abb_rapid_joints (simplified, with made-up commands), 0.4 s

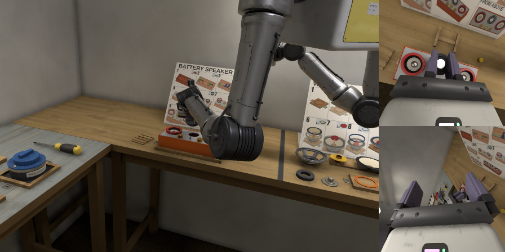R joints -8 11 -23 137 12 -47 -124, 410 -71 362, 83 52 -21, 12 -54 -83, 94. L joints -11 12 -11 108 36 -50 145, 422 147 127, 59 -50 -64, -65 -76 0, 20. Torso joints 550. Base. Camera -474 742 519, 78 -50 -37, -52 -85 7
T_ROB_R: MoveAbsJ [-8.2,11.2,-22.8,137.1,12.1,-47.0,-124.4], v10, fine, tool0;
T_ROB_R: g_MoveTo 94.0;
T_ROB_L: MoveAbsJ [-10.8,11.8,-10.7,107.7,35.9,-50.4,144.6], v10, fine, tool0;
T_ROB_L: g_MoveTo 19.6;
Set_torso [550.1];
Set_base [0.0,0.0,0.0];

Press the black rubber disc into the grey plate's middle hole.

T_ROB_R: MoveAbsJ [-8.3,11.2,-22.8,137.2,12.0,-47.0,-124.5], v10, fine, tool0;
T_ROB_L: MoveAbsJ [-13.1,10.9,-10.8,106.0,35.3,-46.7,143.3], v80, fine, tool0;
T_ROB_L: g_MoveTo 11.7;
Set_base [0.1,0.1,0.0];
